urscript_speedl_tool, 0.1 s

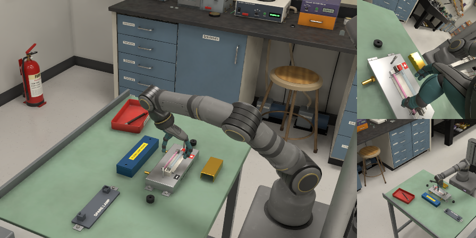R 26 767 1104, -13 99 3, 98 14 -11, 60, tips 13 3 104, 18 76 105, 4 76 105. Base. Camera 842, 3 50 86, 100 -5 0

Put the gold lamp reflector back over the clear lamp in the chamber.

speedl(in_tool([0.047, -0.038, -0.019, -0.27, -0.15, -1.82]), a=5)
rq_move(54)
set_thumb([0.000, 0.000, 0.000])
set_index([0.000, 0.000, 0.000])
set_middle([0.000, 0.000, 0.000])
set_base([0.000, 0.000, 0.00])
